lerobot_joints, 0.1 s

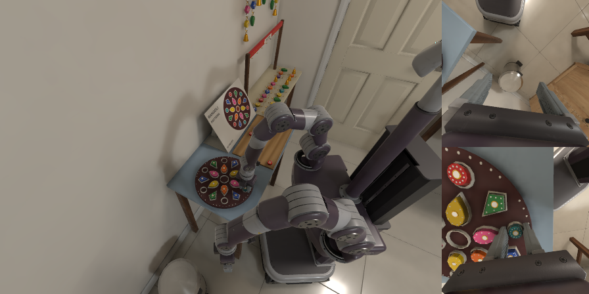R joints -7 14 48 103 0 14 -51, 358 -151 36, 1 0 -100, -85 53 -1, 34. L joints 1 33 7 103 0 38 -1, 466 195 134, 0 0 -100, 0 100 0, 94. Torso joints 653. Base. Camera 455 405 1030, 2 -65 -76, -100 2 -5
{"right_j1.pos": -7.2, "right_j2.pos": 14.1, "right_j3.pos": 48.2, "right_j4.pos": 103.1, "right_j5.pos": 0.3, "right_j6.pos": 14.1, "right_j7.pos": -51.0, "right_grip.pos": 36, "left_j1.pos": 0.9, "left_j2.pos": 32.6, "left_j3.pos": 6.6, "left_j4.pos": 103.2, "left_j5.pos": -0.1, "left_j6.pos": 37.6, "left_j7.pos": -0.8, "left_grip.pos": 100, "t1.pos": 652.8, "forward.pos": 0.0, "left.pos": 0.0, "turn_left.pos": 0.0}

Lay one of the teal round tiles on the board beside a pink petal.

{"right_j1.pos": -7.3, "right_j2.pos": 12.8, "right_j3.pos": 47.7, "right_j4.pos": 104.0, "right_j5.pos": 0.2, "right_j6.pos": 14.9, "right_j7.pos": -50.8, "right_grip.pos": 36, "left_j1.pos": 0.9, "left_j2.pos": 32.5, "left_j3.pos": 6.6, "left_j4.pos": 103.3, "left_j5.pos": -0.1, "left_j6.pos": 37.6, "left_j7.pos": -0.8, "left_grip.pos": 100, "t1.pos": 652.9, "forward.pos": 0.1, "left.pos": 0.0, "turn_left.pos": 0.0}
